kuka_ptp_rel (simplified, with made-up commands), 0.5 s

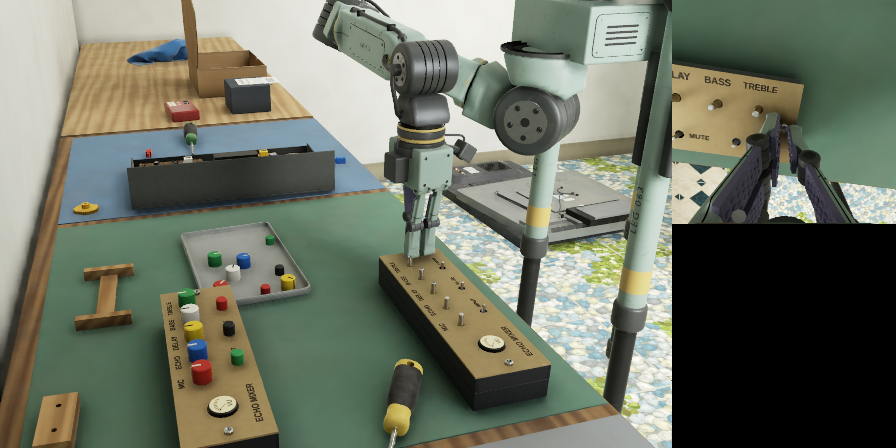R joints 51 108 -72 142 114 -86 86, 480 120 67, 0 0 -100, 13 -99 0, 7. Torso joints 562. Base. Camera 854 943 487, -27 -88 -40, -95 30 -1

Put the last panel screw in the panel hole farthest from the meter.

PTP_REL {A1 -0.87, A2 1.85, A3 -0.84, A4 -0.80, A5 0.45, A6 1.46, A7 57.27}
GRIP(0.4)
